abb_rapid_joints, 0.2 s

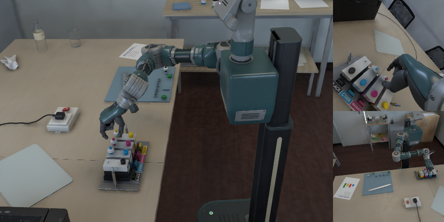R joints 78 29 -80 113 45 -87 73, 531 32 891, 2 1 -100, 99 14 2, 20, tips 14 22 125, 15 71 126, 7 43 70, -10 41 61, -22 40 56. Torso joints 601. Base. Camera 312 1151 1768, 1 -82 -57, -100 3 -5
MoveAbsJ [78.4,28.6,-80.0,112.8,45.4,-86.8,73.1], vmax, fine, tool0;
g_MoveTo 20.1;
Set_thumb [14.3,21.7,124.6];
Set_index [14.7,71.1,125.9];
Set_middle [6.7,42.5,70.5];
Set_ring [-9.5,40.9,61.2];
Set_little [-22.0,39.7,55.5];
Set_torso [601.1];
Set_base [0.0,0.0,0.0];

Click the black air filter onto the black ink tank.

MoveAbsJ [77.9,38.5,-79.3,120.8,46.3,-87.9,75.1], vmax, fine, tool0;
g_MoveTo 22.6;
Set_thumb [14.3,20.4,124.5];
Set_index [14.5,72.9,125.9];
Set_middle [6.7,43.4,72.3];
Set_ring [-9.6,41.0,62.9];
Set_little [-22.0,40.0,57.1];
Set_torso [602.2];
Set_base [-0.1,-0.1,0.0];
